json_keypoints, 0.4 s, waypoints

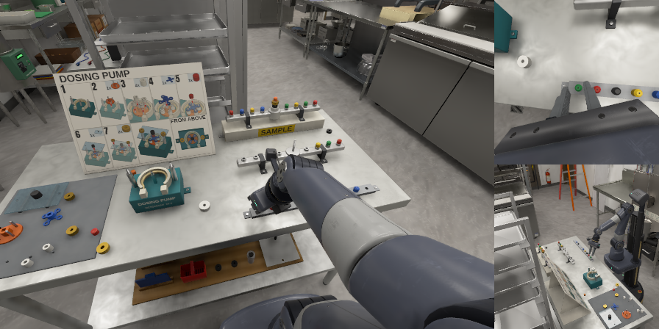R 364 15 58, 44 17 -88, 35 -94 -1, 28. Base. Camera 20 134 543, 71 -17 -69, -23 -97 0
{"arm": {"points": [310.8, -5.5, 163.4, 355.6, 37.4, 57.9, 372.3, -8.0, 57.7]}, "base": [0.0, 0.0, 0.000]}

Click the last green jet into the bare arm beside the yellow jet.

{"arm": {"points": [318.1, -3.2, 133.9, 362.9, 39.8, 28.4, 379.6, -5.7, 28.1]}}
